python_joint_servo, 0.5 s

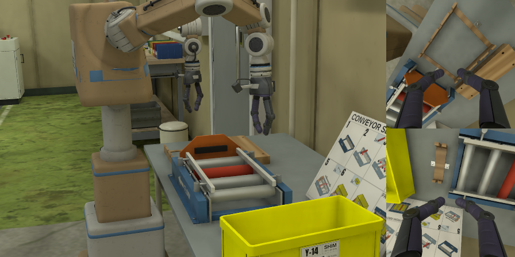R joints 124 52 -135 108 -71 11 45, 363 -418 256, 0 -8 -100, -9 99 -8, 19, tips 0 -19 145, 0 17 145. L joints 100 20 -109 117 -71 2 45, 318 160 208, -1 -2 -100, 77 64 -2, 24, tips 0 21 146, 0 -20 147. Torso joints 622. Base. Camera -177 -1708 613, 25 94 -24, 96 -26 -3
right.servo_j([2.164, 0.900, -2.358, 1.879, -1.235, 0.187, 0.788])
right.gripper.move(0.019)
right.move_thumb(0.000, -0.019, 0.145)
right.move_index(0.000, 0.017, 0.145)
left.servo_j([1.753, 0.357, -1.908, 2.036, -1.234, 0.035, 0.778])
left.gripper.move(0.024)
left.move_thumb(0.000, 0.021, 0.146)
left.move_index(0.000, -0.020, 0.147)
torso.move(0.622)
base.move(0.000, 0.000, 0.000)

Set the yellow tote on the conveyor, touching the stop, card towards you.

right.servo_j([2.040, 1.184, -2.336, 1.662, -1.296, -0.051, 0.356])
right.gripper.move(0.024)
right.move_thumb(0.000, -0.021, 0.146)
right.move_index(0.000, 0.020, 0.147)
left.servo_j([1.917, 0.646, -2.047, 2.096, -1.202, 0.108, 0.527])
base.move(0.000, 0.000, 0.001)
